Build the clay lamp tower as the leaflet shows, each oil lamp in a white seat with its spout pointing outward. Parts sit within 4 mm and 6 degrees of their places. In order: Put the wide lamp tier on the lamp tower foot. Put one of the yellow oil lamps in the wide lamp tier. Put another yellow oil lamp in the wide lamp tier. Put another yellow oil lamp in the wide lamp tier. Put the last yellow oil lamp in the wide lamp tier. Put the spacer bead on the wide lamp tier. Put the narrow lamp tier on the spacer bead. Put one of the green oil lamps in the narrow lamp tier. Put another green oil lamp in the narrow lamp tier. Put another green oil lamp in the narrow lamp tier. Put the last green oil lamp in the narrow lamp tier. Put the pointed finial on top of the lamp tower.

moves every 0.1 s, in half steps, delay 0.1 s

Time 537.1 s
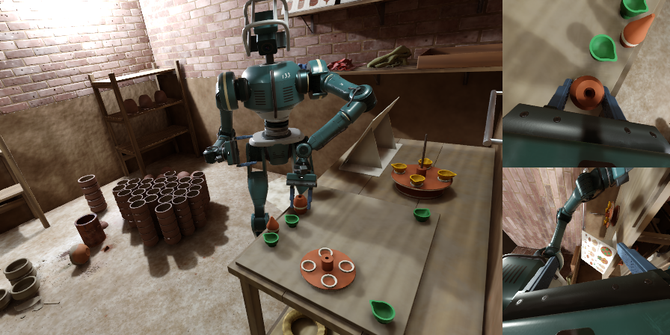C526 R489616545597489479503594465110e449622630 L528654473482587453406500535053e600566517

L500444500
L500454502e506464499
L500468502e502476500
L498482500e500492500
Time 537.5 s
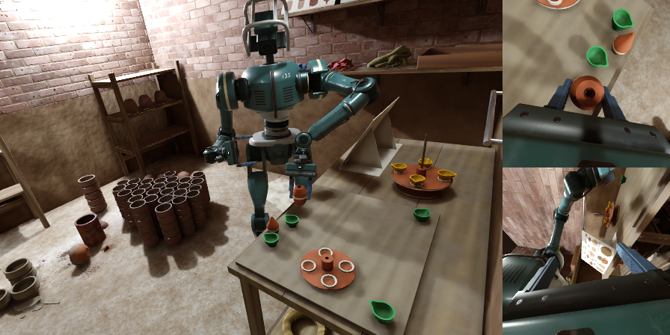C526 R489616545597489479503594465110e449623630 L529643473482587453406500535053e602559517

L500494500e500498500
hold
hold
L523488507500496500500
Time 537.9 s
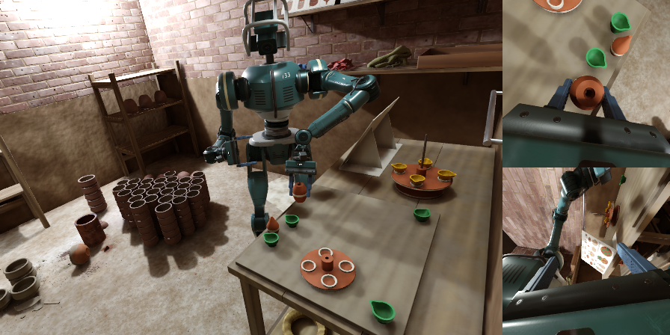C526 R489616545597489479503594465110e450622630 L528641473482587453406500535053e602558517

L552478514500490500500
L579468521498486500500e568474532
L596462527498482500500e580468543
L608456531500480500500e589470558
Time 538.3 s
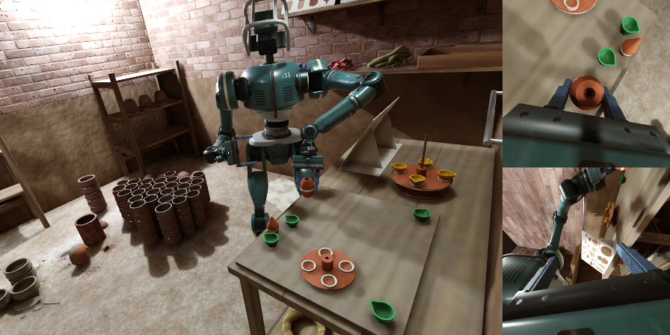C526 R489616545597489479503594465110e450622630 L539637476485586452404500529053e611555521

L613454533500478500500e589472568
L615454533500478500500e586476578
L615454533500478500500e585482591
L615456535500478500500e574490598
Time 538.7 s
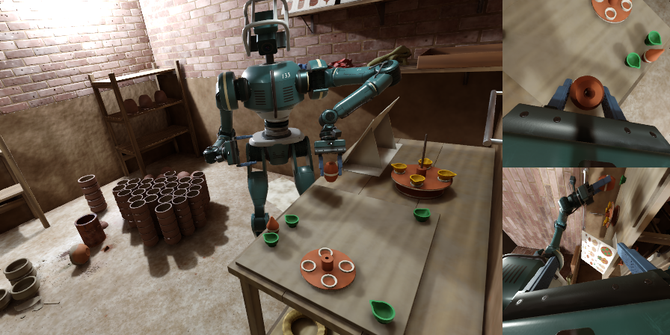C526 R489616545597489479503594465110e449622630 L563627483493586449401499513053e631549536

L615456535500480498500e569496607
L617454534500480498500
L617452534500478500500
L615454535500478500500
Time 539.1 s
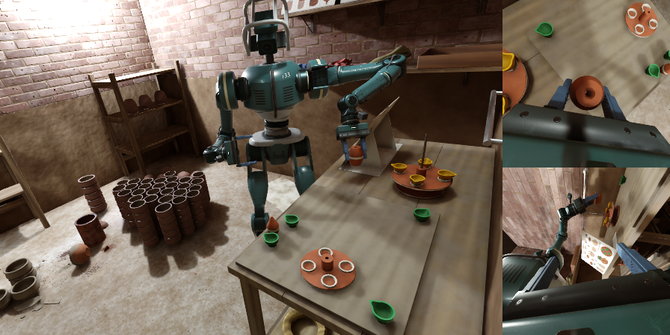C526 R489616545597489479503594465110e449622630 L589616490501586449400499497053e647548560

L615454533500478500500
L617454534500478498500
L617454534500478498500e503546596
L615454535500478500500e495548579
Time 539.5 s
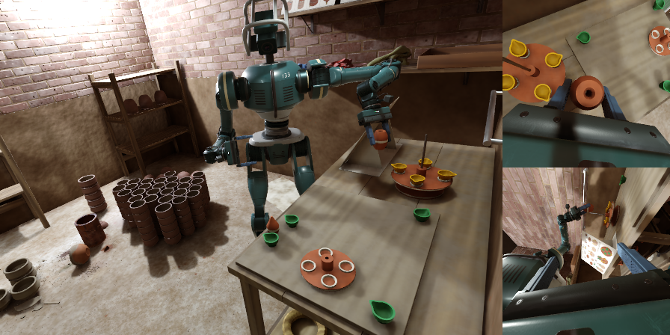C526 R489616545597489479503594465110e450622630 L614606498509585449402499480053e653556586

L615454535500478500500
L609458533500480500500
L594462529500482500500
L571470522500486498500
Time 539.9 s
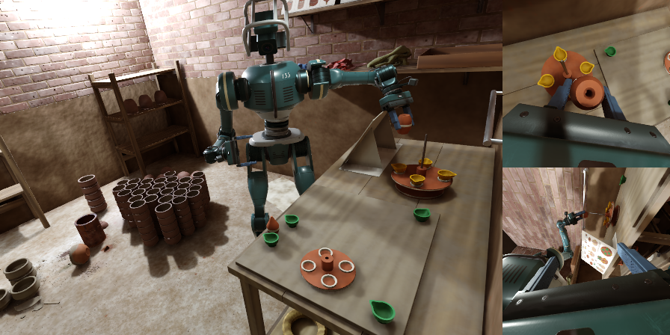C526 R489616545597489479503594465110e449622630 L638597505517585451406499465053e652565602

L548480514500490498500e495512511
L525490507
hold
hold
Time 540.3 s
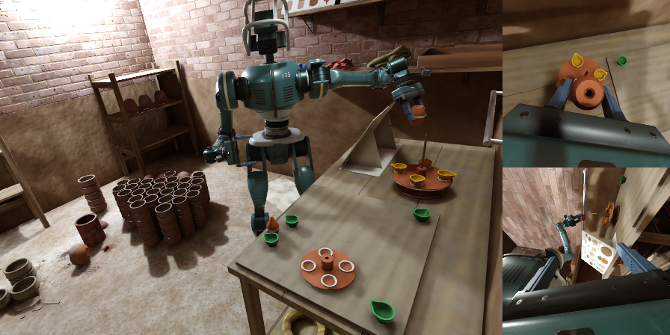C526 R489616545597489479503594465110e450622630 L650592508521585452409499458053e651568605

hold
L506500479
L513502458502500502500
L516506452
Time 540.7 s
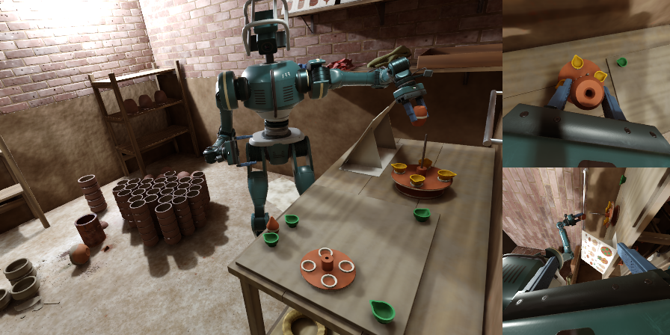C526 R489616545597489479503594465110e450622630 L651592505521585452409499458053e651567604

L513512456
L509518471
L506524483
L503522492
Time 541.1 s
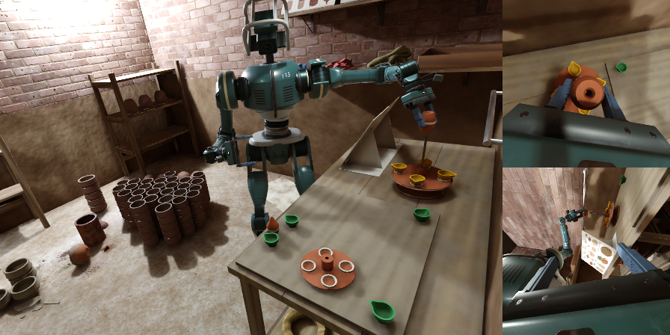C526 R489616545597489479503594465110e450622630 L654596497521586453409499458053e653562597

L500518498
L500514502
L500516502
L500526500
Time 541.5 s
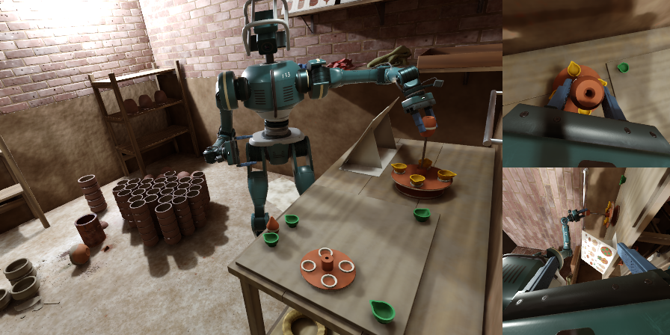C526 R489616545597489479503594465110e450622630 L654600497521586453409499458053e653561597

L498540498e500506500
L498554498e500506500
L498562498e500500498
L498568498e500498496
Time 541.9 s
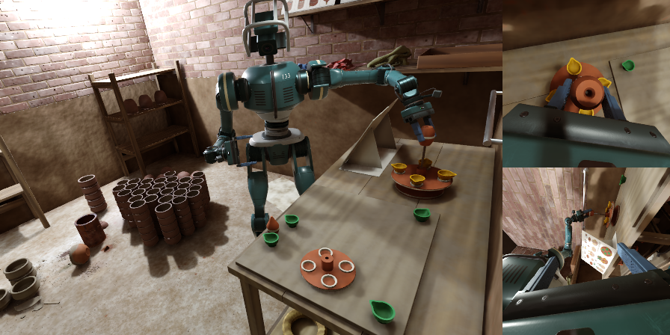C526 R489616545597489479503594465110e449623630 L654611497521586453409499458053e653562597

L498570498
L498566498
L498564498
L498550498e504486479
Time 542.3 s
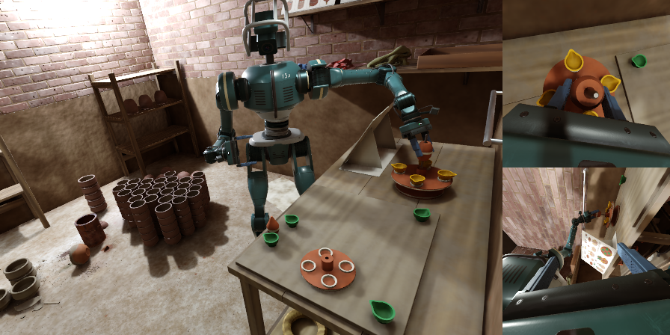C526 R489616545597490479503594465110e449622630 L654626497521586453409499458053e653561595

L498534496
L498522496
L498514496
L498508496
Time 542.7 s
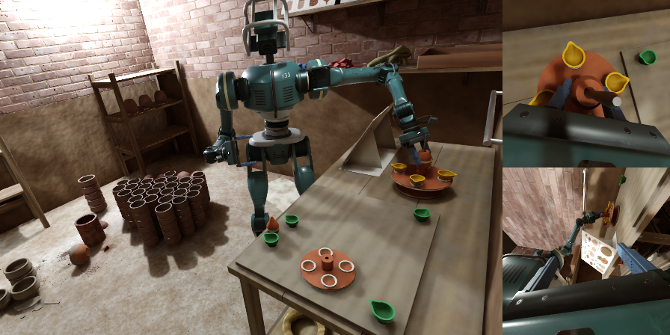C526 R489616545597489479503594465110e449622630 L654634497521586453409500458053e653559592

hold
L498502496500500502500
hold
hold
L500500500500500500500
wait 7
L500500500500500500515
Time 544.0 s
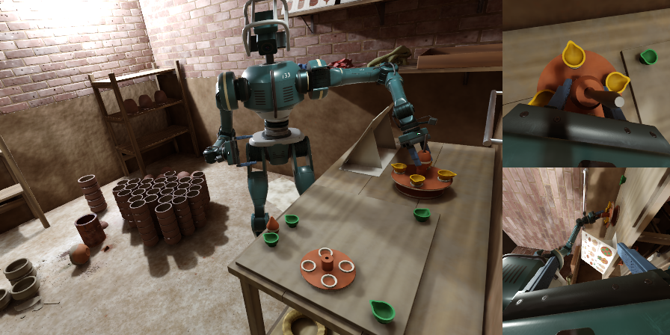C526 R489616545597489479503594465110e449622630 L654634497522586453409500458053e653559592

hold
hold
hold
hold
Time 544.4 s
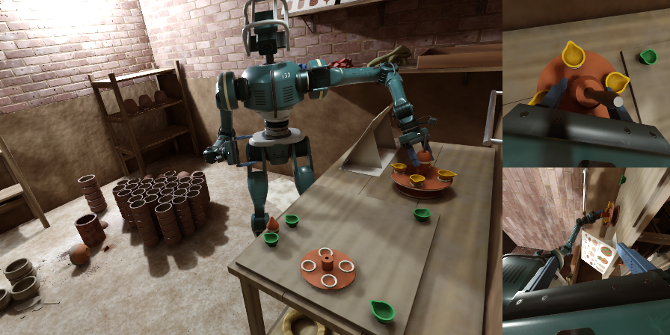C526 R489616545597489479503594465110e449622630 L654634497522586453409500458068e653559592

L500488500500500502500
L498468500
L493452511
L487446528
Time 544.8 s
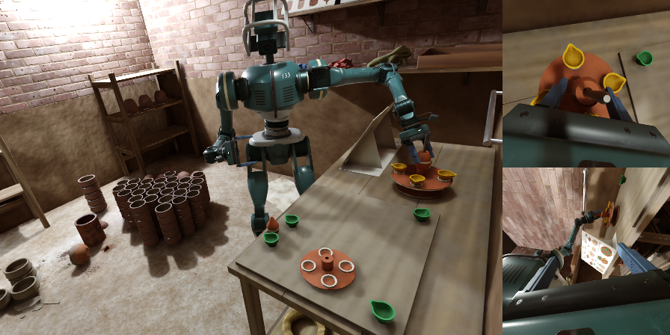C526 R489616545597489479503594465110e449622630 L654630497521586453409499458068e653559593

L473440542
L456434550502498502486
L434438536506492503500
L413452510508488503500
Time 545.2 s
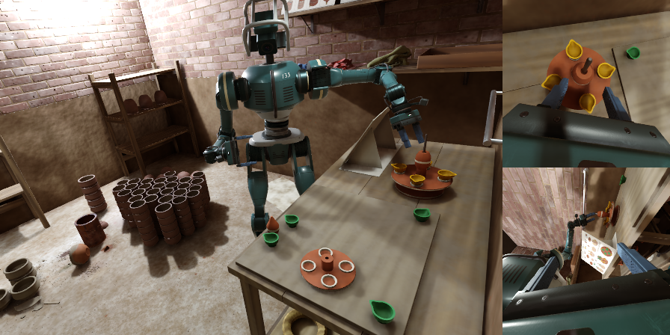C526 R489616545597489479503594465110e449622630 L646616506521587455410499456060e652562604

L399474482511486505500
L397498462513484509500
L406528455511484509500
L421562459509486507500
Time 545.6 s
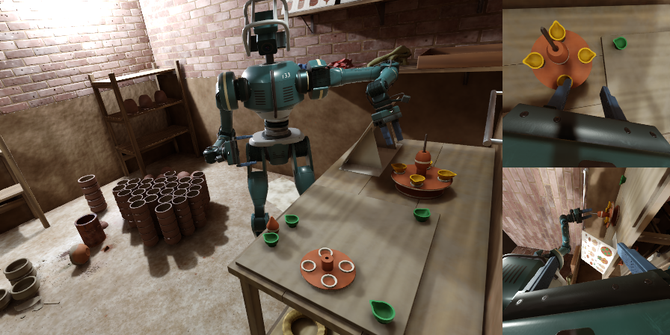C526 R489616545597489479503594465110e449622630 L624612501521591464416499446054e654557588

L444580472506490503500e481486410
L468586484504496502500e485494439
L485572492
L496552497500500502500
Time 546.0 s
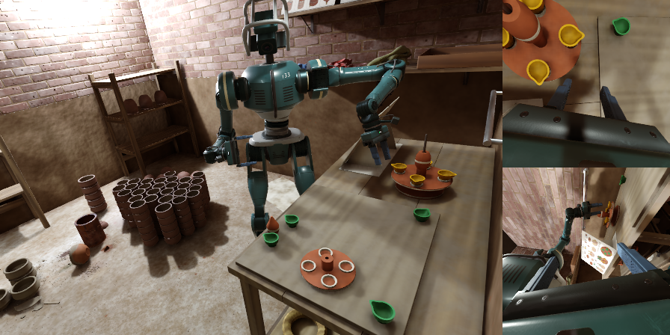C526 R489616545597489479503594465110e450622630 L614629496522593470419500441054e650553567

L500530500
L500512500
hold
hold
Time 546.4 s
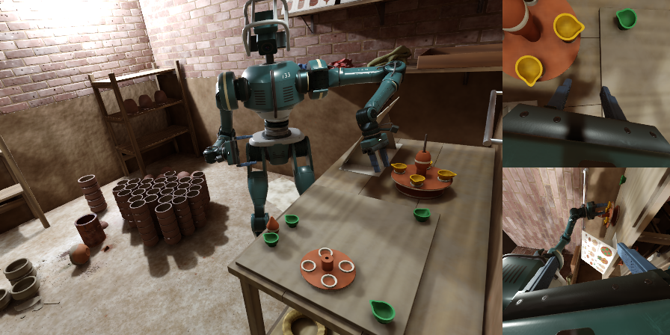C526 R489616545597489479503594465110e450622630 L614635496521593470419499441054e649555564

hold
B502499500
B505496500
B510492500
B516488500
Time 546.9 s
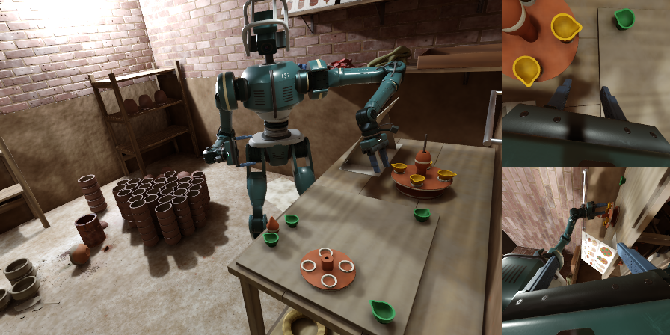C526 R488616543597490479503594465110e449622629 L613635495521593470419499441054e648555563

B521484500
B525480500
B530477500
B534474500
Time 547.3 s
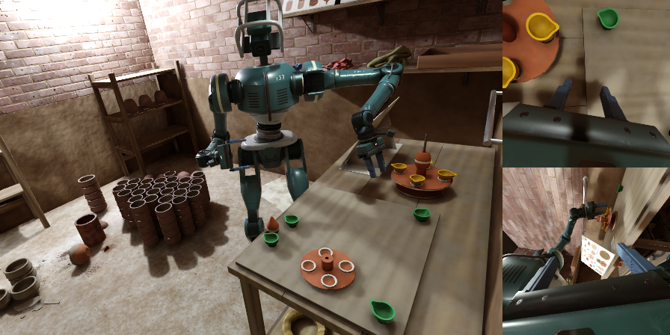C526 R480616533597490479503594465110e442622620 L605635485521593470419499441054e641555555

B537471500
B540469500
B543467500
B545465500
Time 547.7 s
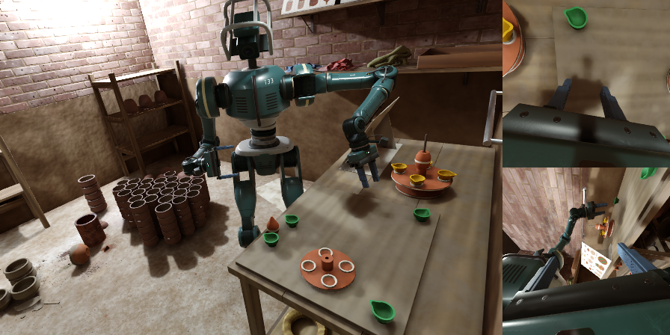C526 R467616516597489479503594465110e429622604 L591635468521593470419499441054e629555538

B546464500
B547463500
B548463500
B549463500
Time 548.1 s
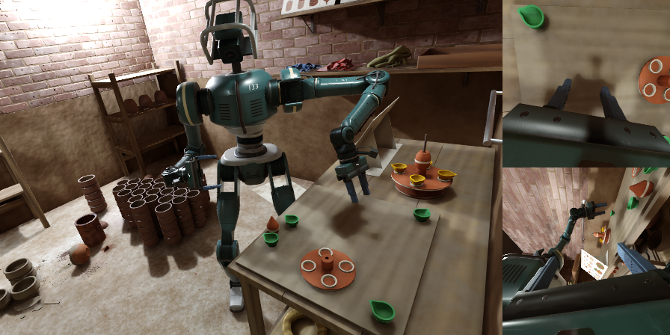C526 R450616496597489479503594465110e413622583 L575635447521593470419499441054e612555518

B548463500
B546464500
B544466500
B542468500
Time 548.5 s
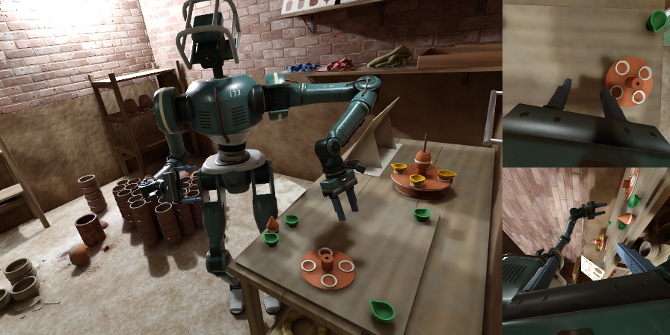C526 R433616475597489479503594465110e396622562 L558635426521593470419499441054e595555497

B540469500
B536472500
B533475500
B529478500
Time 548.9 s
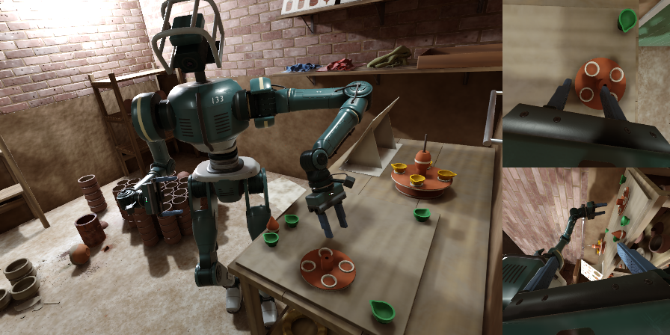C526 R420616457597489479503594465110e382622544 L544635409521593470419500441054e581555479

B524481500
B519485499
B515489499
B510492500
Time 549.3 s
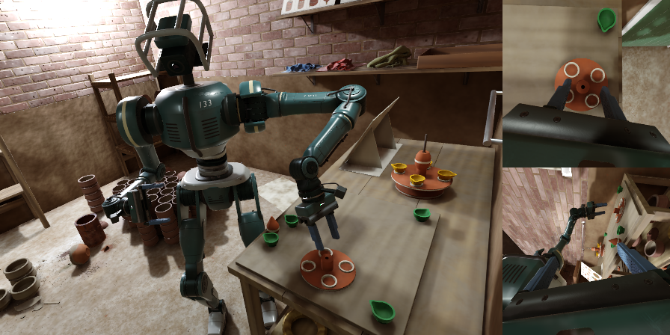C526 R412616447597489479503594465110e373622533 L536635399521593470419499441054e573555468

B505496501
hold
hold
L500500500
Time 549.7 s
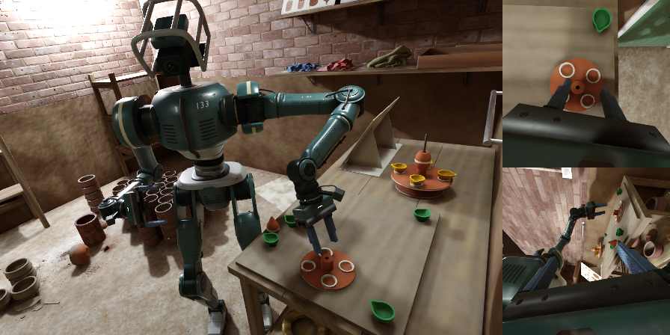C526 R411616446597489479503594465110e371622531 L535635397521593470419499441054e570555465

hold
hold
hold
L505518511
L511540521
